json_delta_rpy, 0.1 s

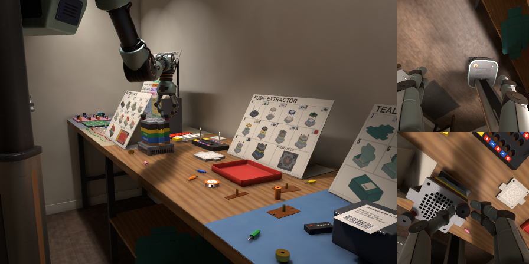R 572 -283 180, 0 0 -100, -23 -97 0, 27, tips 0 -22 145, 12 22 147, -12 22 147. L 367 309 221, 0 0 -100, 0 -100 0, 126, tips 0 75 145, 12 -74 147, -12 -74 147. Base. Camera -796 -615 350, 97 13 -18, 14 -99 0

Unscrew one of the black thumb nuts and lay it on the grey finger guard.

{"right": {"position": {"x": 0.5, "y": 0.2, "z": 0.1}, "rotation": {"roll": 0.0, "pitch": 0.0, "yaw": -12.4}, "index": {"index_x": 0.0, "index_y": -0.9, "index_z": -0.4}, "middle": {"middle_x": 0.0, "middle_y": -2.1, "middle_z": -0.5}}}
